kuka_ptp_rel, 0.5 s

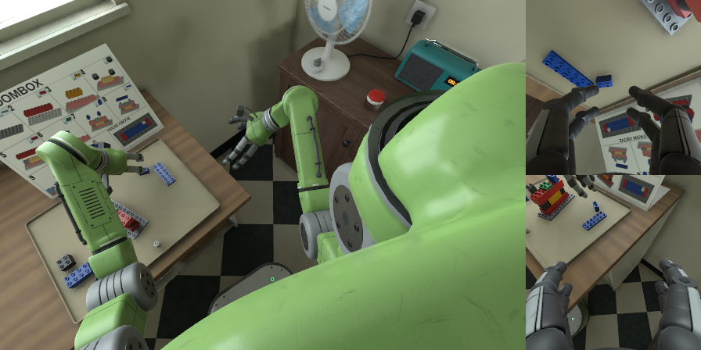R joints 24 -25 56 80 85 -120 64, 500 -194 912, 41 57 -71, 81 -58 0, 126, tips 18 -74 146, 18 74 147, -18 74 147, -18 -74 147. L joints -5 14 18 84 151 114 32, 623 113 878, 37 -18 -91, 46 89 1, 42, tips 18 29 146, 18 -29 147, -18 -29 146, -18 28 146. Torso joints 707. Base. Camera 87 -35 1534, 39 -25 -89, -54 -84 0

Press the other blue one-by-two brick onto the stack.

R: PTP_REL {A1 0.00, A2 -0.09, A3 0.04, A4 0.09, A5 0.01, A6 -0.02, A7 0.02}
L: PTP_REL {A1 -4.60, A2 3.41, A3 -4.05, A4 -4.68, A5 -1.33, A6 -8.63, A7 16.49}
L: GRIP(41.9)
